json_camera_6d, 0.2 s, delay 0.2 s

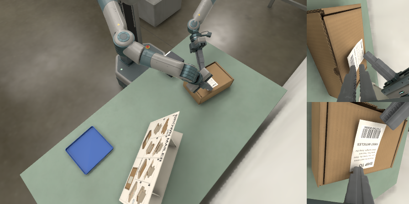R 319 -79 1054, 62 21 76, 65 -68 -34, 0. L 287 -196 1095, 19 98 -5, 21 -8 -97, 8. Base. Camera 1000, -5 -47 -88
{"right": {"position": [0.319, -0.079, 1.054], "rotation": [-0.442, -0.706, 0.553, 0.650, -0.677, -0.344], "gripper": 0.000}, "left": {"position": [0.287, -0.196, 1.095], "rotation": [0.961, -0.173, 0.218, 0.206, -0.085, -0.975], "gripper": 0.008}, "base": [0.000, 0.000, 0.000]}

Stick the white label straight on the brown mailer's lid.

{"right": {"position": [0.319, -0.076, 1.056], "rotation": [-0.441, -0.706, 0.555, 0.652, -0.677, -0.343], "gripper": 0.000}, "left": {"position": [0.324, -0.148, 1.064], "rotation": [0.884, -0.406, 0.234, 0.302, 0.114, -0.946], "gripper": 0.009}, "base": [0.000, 0.000, 0.000]}
